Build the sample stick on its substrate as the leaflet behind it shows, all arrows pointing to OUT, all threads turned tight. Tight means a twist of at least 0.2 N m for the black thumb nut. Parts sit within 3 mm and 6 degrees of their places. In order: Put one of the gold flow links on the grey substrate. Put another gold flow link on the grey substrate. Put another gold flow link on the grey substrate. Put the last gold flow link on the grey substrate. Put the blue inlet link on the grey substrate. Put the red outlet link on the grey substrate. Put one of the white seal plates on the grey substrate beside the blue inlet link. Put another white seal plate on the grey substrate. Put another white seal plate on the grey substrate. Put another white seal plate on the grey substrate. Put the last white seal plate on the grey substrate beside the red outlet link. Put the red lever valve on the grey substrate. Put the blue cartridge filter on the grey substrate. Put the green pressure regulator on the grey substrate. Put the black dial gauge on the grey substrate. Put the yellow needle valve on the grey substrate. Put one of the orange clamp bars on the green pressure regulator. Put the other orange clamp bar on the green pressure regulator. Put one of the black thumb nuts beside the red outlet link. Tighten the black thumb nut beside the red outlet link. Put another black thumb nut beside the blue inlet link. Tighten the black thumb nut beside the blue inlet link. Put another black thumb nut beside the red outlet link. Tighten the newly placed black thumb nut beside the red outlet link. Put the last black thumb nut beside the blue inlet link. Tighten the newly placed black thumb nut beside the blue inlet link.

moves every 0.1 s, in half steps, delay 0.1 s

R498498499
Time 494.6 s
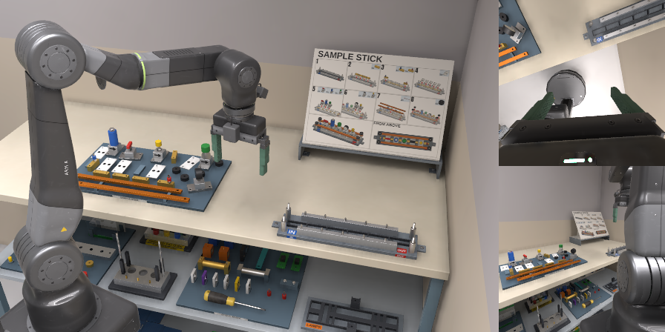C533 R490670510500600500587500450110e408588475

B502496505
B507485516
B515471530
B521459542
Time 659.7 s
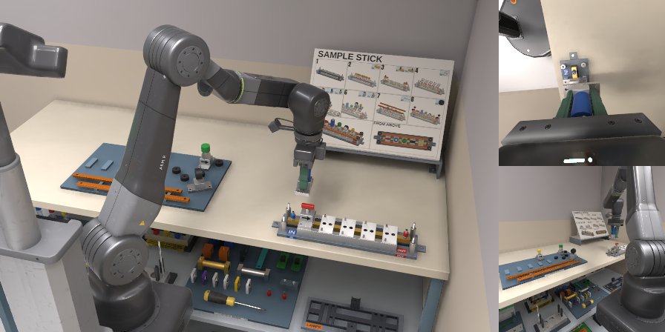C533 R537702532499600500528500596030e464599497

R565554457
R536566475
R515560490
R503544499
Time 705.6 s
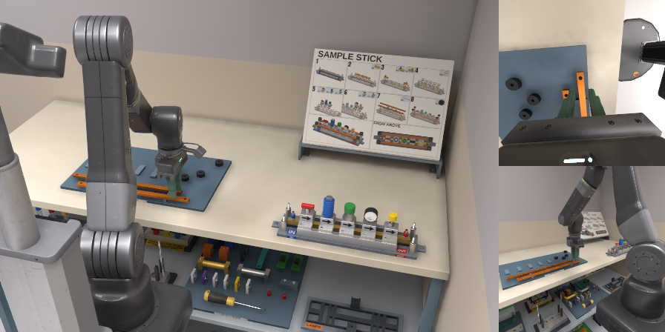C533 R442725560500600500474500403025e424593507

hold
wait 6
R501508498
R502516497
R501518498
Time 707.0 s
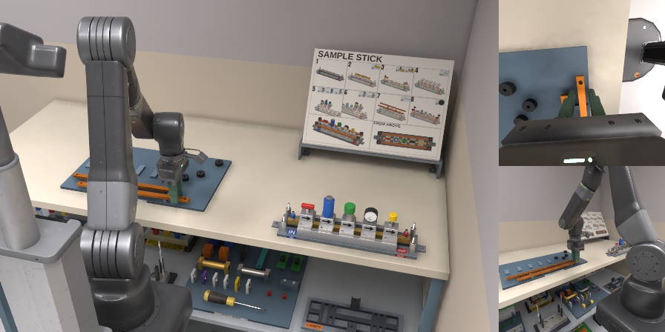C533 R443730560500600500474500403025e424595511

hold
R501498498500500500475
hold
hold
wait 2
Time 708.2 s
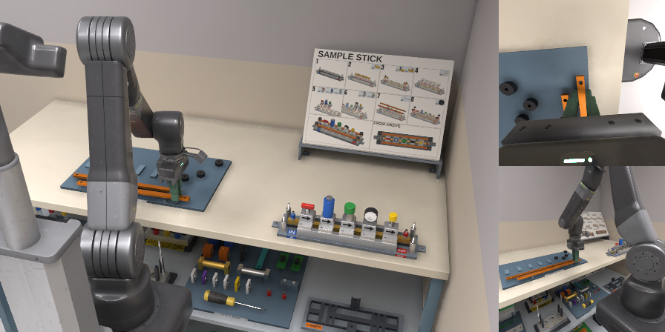C533 R443727560500600500474500403013e424594508

R520436493
R548434487
R576438478
R601448472
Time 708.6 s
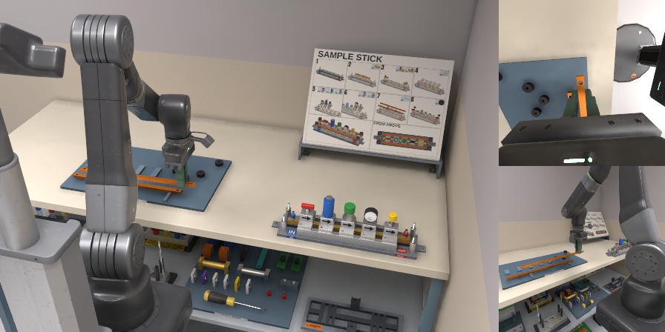C533 R453713558500600500474500403013e427590497

R616458469
R624468467
R628474465
R628480465
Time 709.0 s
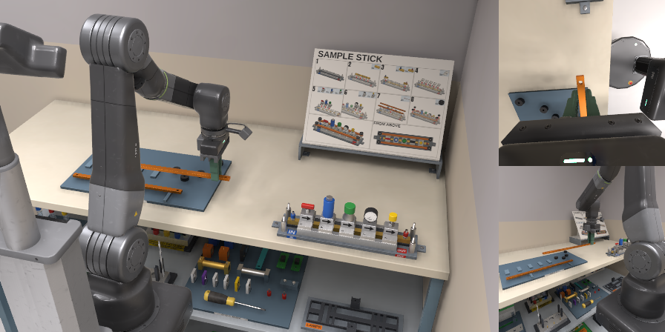C533 R480705551499600500474500403013e435590493

R628482465499502497500
R628482465
R628484465
R630484466
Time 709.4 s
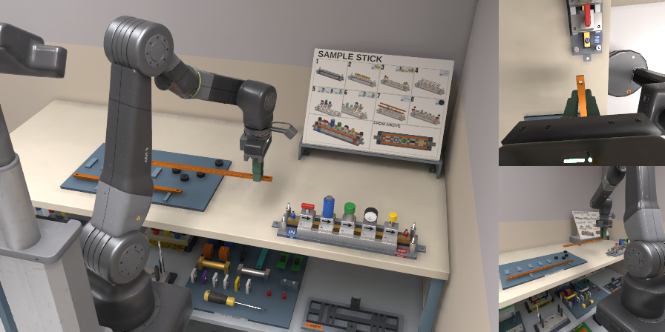C533 R508701543500600500474500404013e447592495

R630484466
R627484467
R627484467
R627484467500502500500
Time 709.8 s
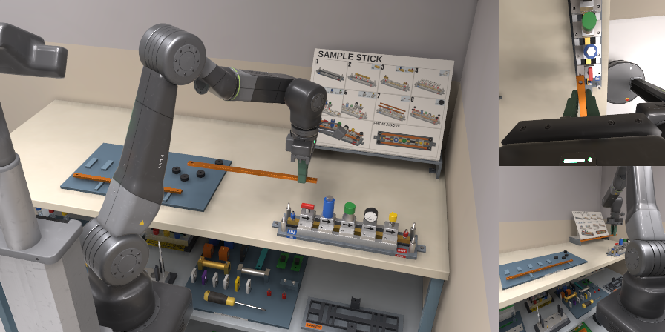C533 R537698535500600500473500404013e462598498

R627484464
R626484466
R626486466
R626494466
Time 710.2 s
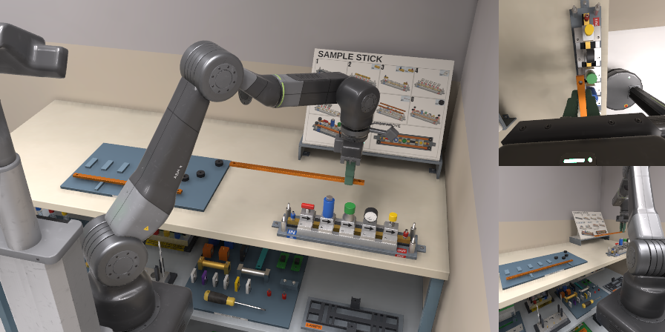C533 R566694528500600500473500404013e481610499

R623502466
R608514471
R587528475
R560542482
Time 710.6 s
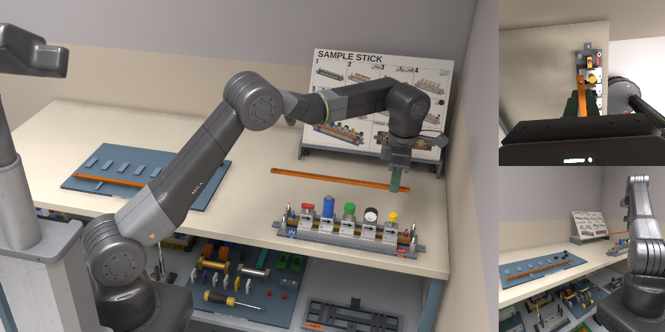C533 R588697522500600500473500404013e497623500

R535554488
R515564495
R501568498
R496556500
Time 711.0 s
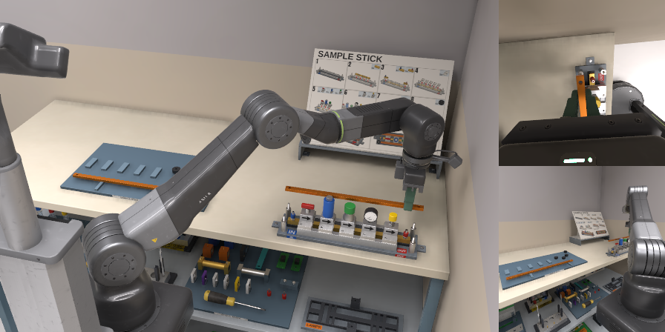C533 R595712520500600500473500404013e506635501

R496538500
R497516498
R497502498
hold
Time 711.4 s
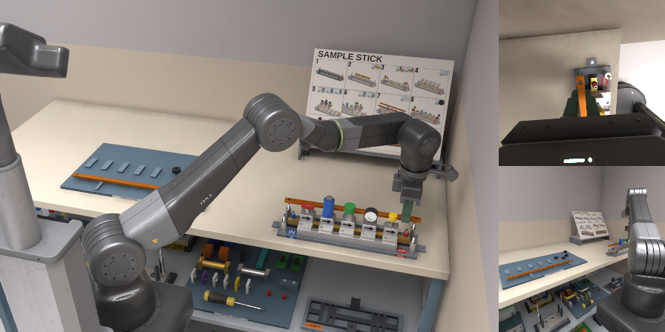C533 R595718520500600500473500404013e507636501

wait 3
R496496500
R494496499
hold
hold
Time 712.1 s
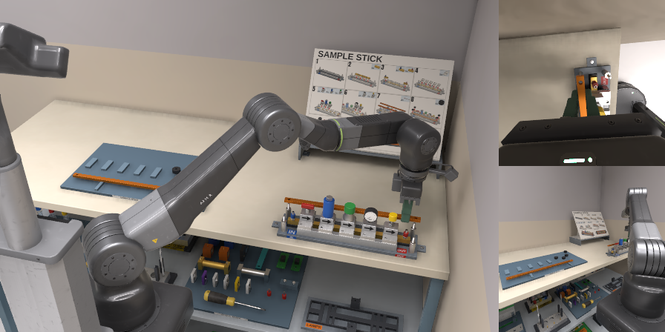C533 R595718520500600500473500404013e506636501

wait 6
R498498499
R497500501
R497502501501500498500
R498502499
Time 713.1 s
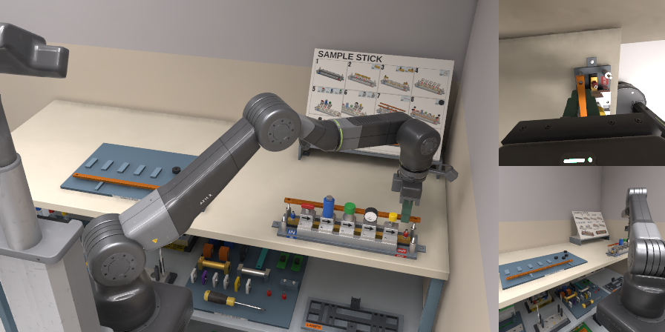C533 R595718520501600500473500404013e506636501

R497502498
R497504498
R497502498
R497500498
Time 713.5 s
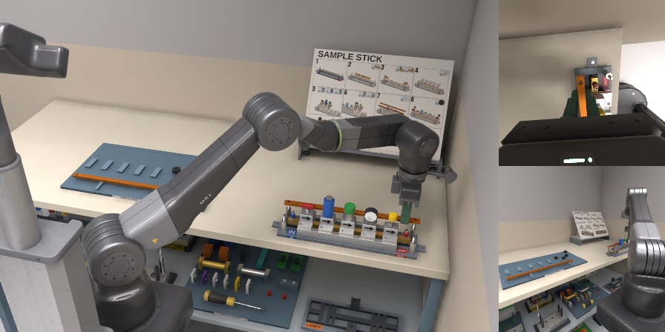C533 R595719520501600500473500404013e506636501

R497502498
R497504498
R497504498
R498502499499502502500
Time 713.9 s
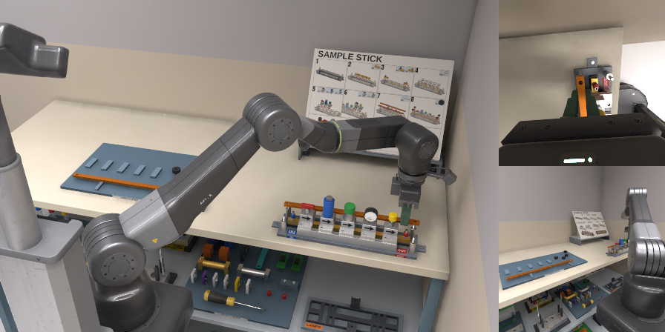C533 R595720520501600500473500404013e506636501

R498504499
R497508501
R497510498502500501500
R497508498
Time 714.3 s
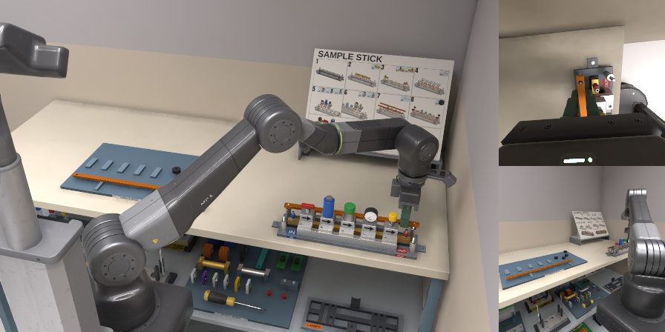C533 R595723520501600500472500404013e507637501

R497506498
R496504500
hold
hold
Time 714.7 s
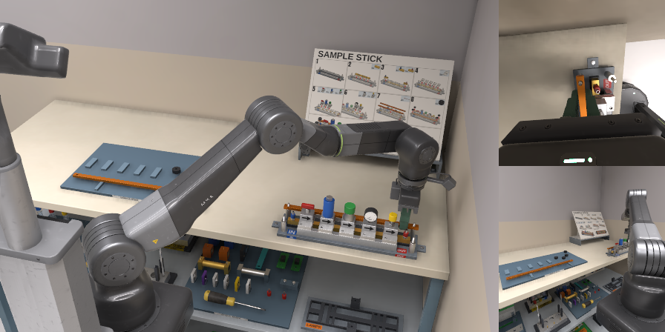C533 R595724520500600500472500404013e508638501

R498500499500500500510
R498500499500500500506
hold
hold
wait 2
